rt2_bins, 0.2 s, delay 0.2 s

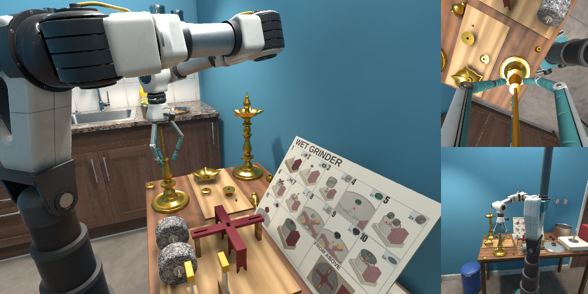R 365 -88 182, 1 0 -100, -55 83 0, 44, tips 0 -28 199, 25 14 199, -24 14 200. Base. Camera -297 -559 509, 87 34 -35, 34 -94 -5

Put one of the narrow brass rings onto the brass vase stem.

0 128 128 161 128 128 128 173 128 128 128 128 128 128 128 128 128 128 128 128
